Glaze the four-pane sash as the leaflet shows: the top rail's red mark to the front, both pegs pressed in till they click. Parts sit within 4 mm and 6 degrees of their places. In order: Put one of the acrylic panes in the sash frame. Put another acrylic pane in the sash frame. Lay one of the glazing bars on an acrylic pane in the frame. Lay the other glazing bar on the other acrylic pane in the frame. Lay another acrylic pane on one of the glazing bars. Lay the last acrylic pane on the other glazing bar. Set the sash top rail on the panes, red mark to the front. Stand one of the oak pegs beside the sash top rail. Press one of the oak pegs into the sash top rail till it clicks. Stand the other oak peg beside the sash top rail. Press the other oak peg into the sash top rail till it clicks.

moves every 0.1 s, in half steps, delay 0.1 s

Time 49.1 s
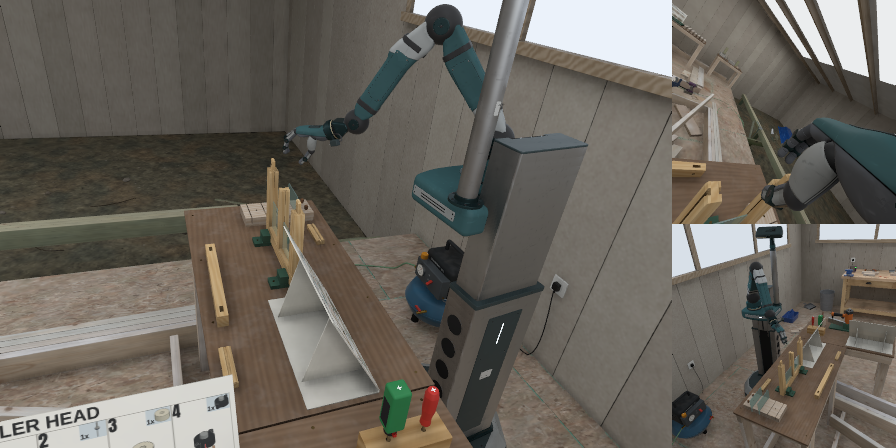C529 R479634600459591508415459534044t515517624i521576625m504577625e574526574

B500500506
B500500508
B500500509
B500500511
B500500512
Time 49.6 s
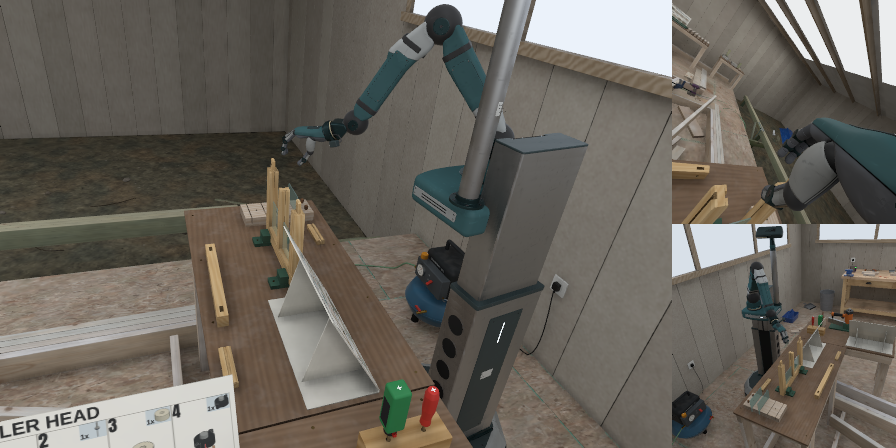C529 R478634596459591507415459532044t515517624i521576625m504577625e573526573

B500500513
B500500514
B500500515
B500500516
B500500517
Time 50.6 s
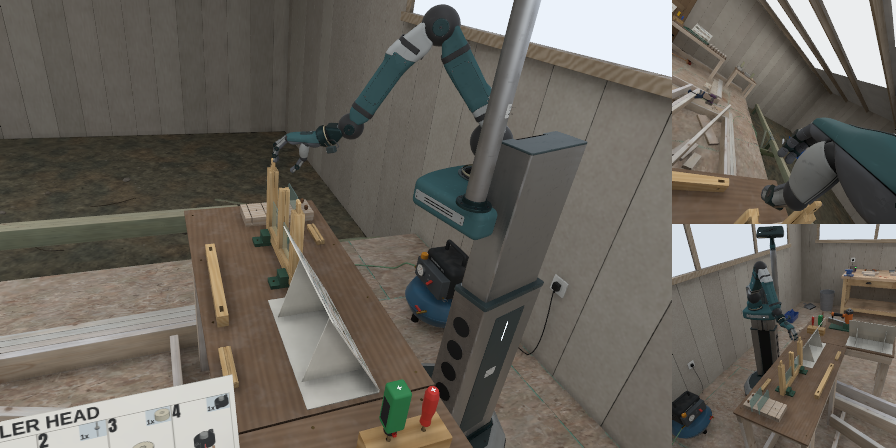C529 R473634580458591503412459522044t515517624i521576625m504577625e570526567

B500500518
B500500518
B500500518
B500500518
B500500517
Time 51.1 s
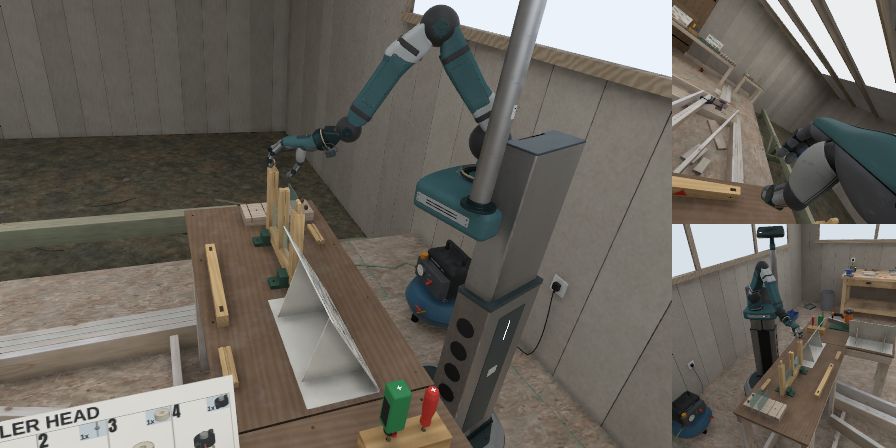C529 R471634569458591500410459516044t515517624i521576625m504577625e569526563

B500500516
B500500515
B500500515
B500500513
B501500512
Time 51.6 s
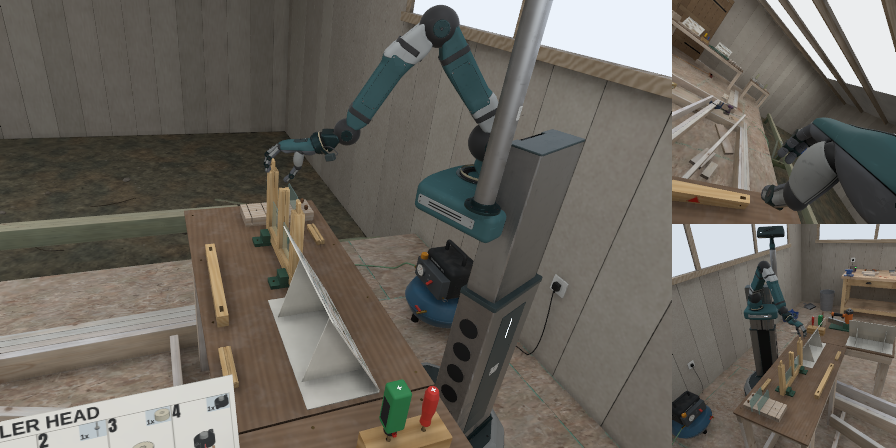C529 R470634560458591498410459511044t515517624i521576625m504577625e568526560

B501500511
B500500510
B500500508
B500500506
B500500504
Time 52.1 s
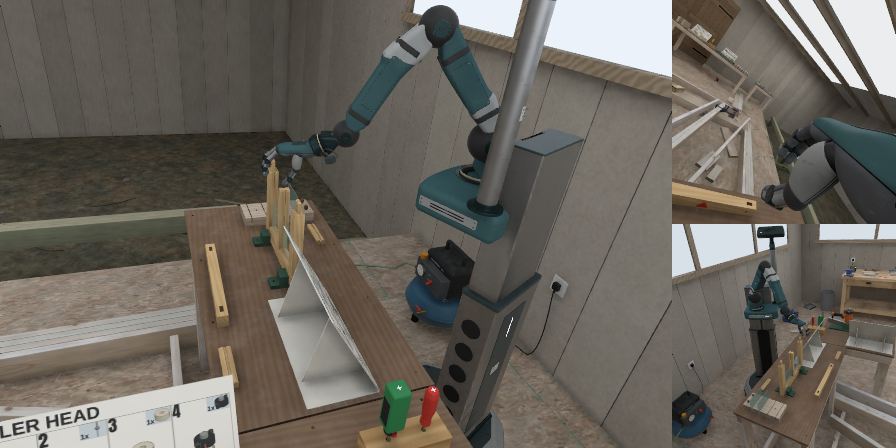C529 R470634555458591496409459508044t515517624i521576625m504577625e568526557

B500500503
hold
hold
hold
hold
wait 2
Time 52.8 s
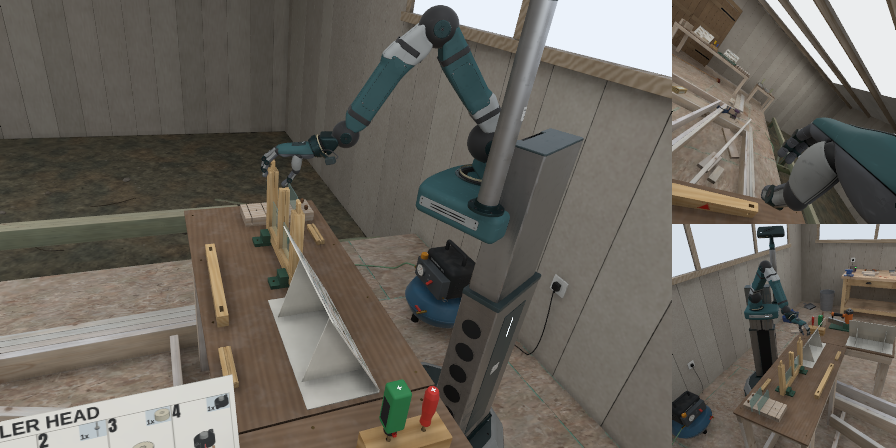C529 R470634553458591496409459507044t515517624i521576625m504577625e568526557

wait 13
B500500493
B501500480
B501500462
R500500504 B501500447
R500500504 B501500436
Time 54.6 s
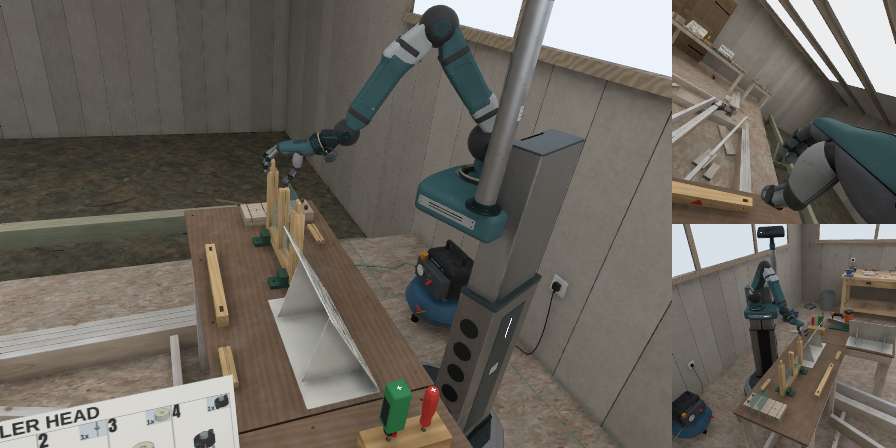C529 R470634561458591498410459511044t515517624i521576625m504577625e568526560

B502500430
R501500502500500500500 B502500428
B502500431
B502500440
B501500452
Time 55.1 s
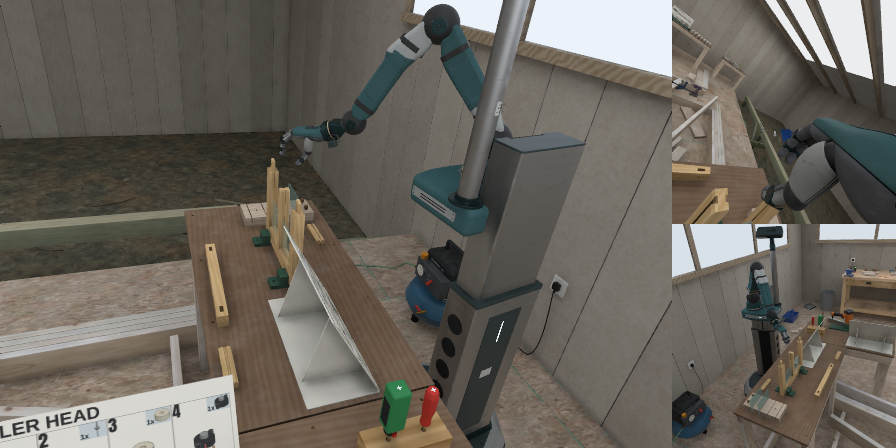C529 R477634596459591507414459531044t515517624i521576625m504577625e573526575

R499500498 B501500468
B501500485
R500498496 B508500497
B520500501
R499500503 B529500501
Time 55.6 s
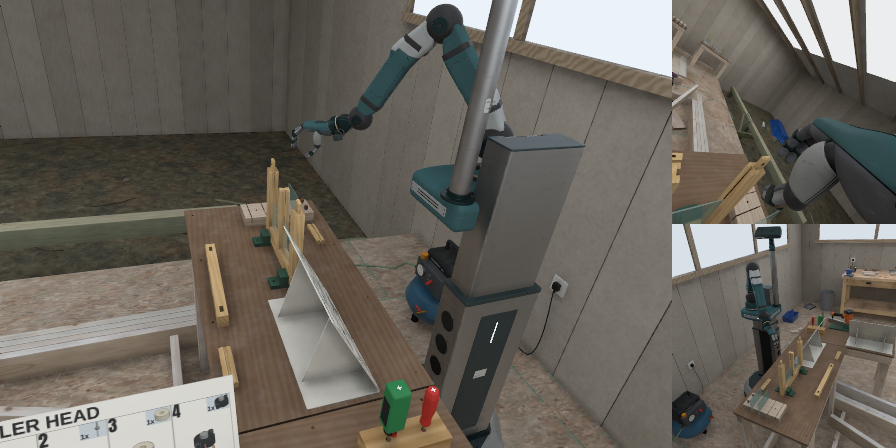C529 R484634615460591512419459541044t515517624i521576625m504577625e575526581

B526500500
hold
B503500504
B499500512
B499500522
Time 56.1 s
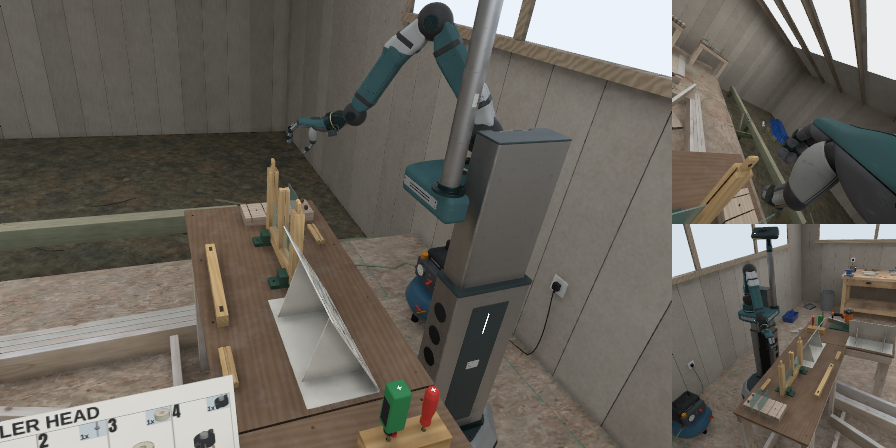C529 R480634624460591512419459541044t515517624i521576625m504577625e572526589

R497504506 B500500530
R499502498500500500500 B500500537
B500500545
B500500552
R500498500 B500500559
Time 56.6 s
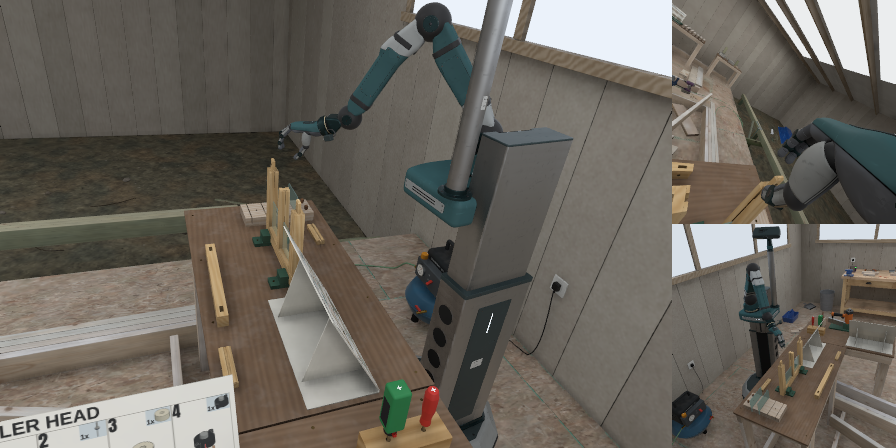C529 R473634607459591507415459532044t515517624i521576625m504577625e568526583

B500500565
B500500570
R501500497 B500500575
B500500579
R500500500500500500500 B500500582
